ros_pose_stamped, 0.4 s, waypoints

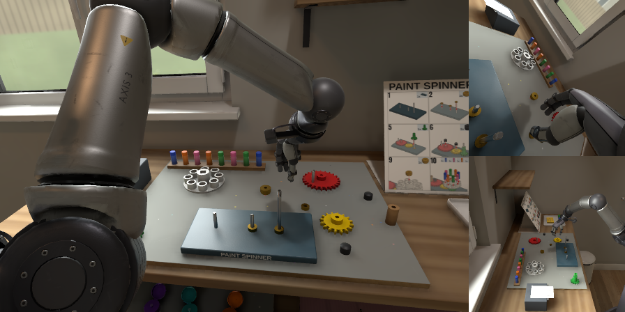R 335 -496 139, 0 3 -100, 99 -10 0, 31, tips 13 18 105, 20 61 106, 5 61 105, -8 34 55. Base. Camera -146 -245 435, 87 -25 -43, -30 -95 -6
pose: {position: {x: 0.3348, y: -0.4961, z: 0.1392}, orientation: {x: -0.742, y: -0.670, z: -0.008, w: 0.010}}
gripper: {position: 0.0308}
thumb: {thumb_x: 0.0126, thumb_y: 0.0176, thumb_z: 0.1046}
index: {index_x: 0.0196, index_y: 0.0610, index_z: 0.1055}
middle: {middle_x: 0.0050, middle_y: 0.0610, middle_z: 0.1054}
ring: {ring_x: -0.0082, ring_y: 0.0336, ring_z: 0.0554}
base: {forward: 0.0000, left: 0.0000, turn_left: 0.000}

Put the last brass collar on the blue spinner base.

pose: {position: {x: 0.3520, y: -0.5677, z: 0.0530}, orientation: {x: -0.656, y: -0.755, z: -0.003, w: 0.001}}
gripper: {position: 0.0317}
thumb: {thumb_x: 0.0128, thumb_y: 0.0176, thumb_z: 0.1045}
index: {index_x: 0.0196, index_y: 0.0611, index_z: 0.1055}
middle: {middle_x: 0.0050, middle_y: 0.0609, middle_z: 0.1055}
ring: {ring_x: -0.0082, ring_y: 0.0336, ring_z: 0.0553}
